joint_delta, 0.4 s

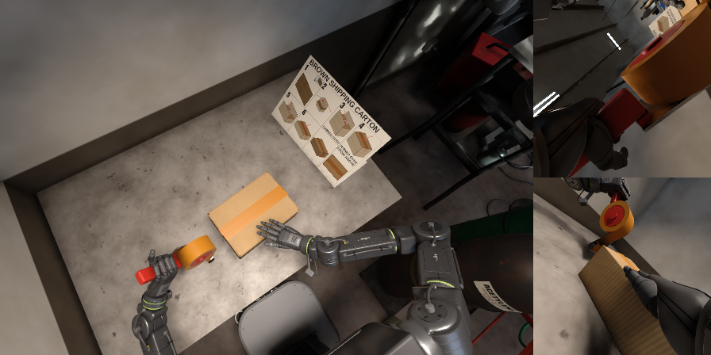R joints 27 54 -76 121 -11 -37 64, 404 -90 823, 28 19 -94, 76 55 34, 25, tips 47 87 62, 23 120 81, 4 129 85, -15 121 82, -34 103 72. L joints -1 29 -3 97 -23 44 -1, 534 232 1015, 97 -18 14, 23 78 -59, 0, tips 2 -22 100, 16 -26 68, 5 -26 68, -7 -21 66, -16 -25 67. Torso joints 763. Base. Camera 353 81 1821, 25 -24 -94, -51 -86 8

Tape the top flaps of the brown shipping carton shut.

R522493477488548486476485t500500500i501490510m501482516r501492508l501500500 L508445537521547506495500t500498500i500501495m499501493r500500496l503502494 B500500500
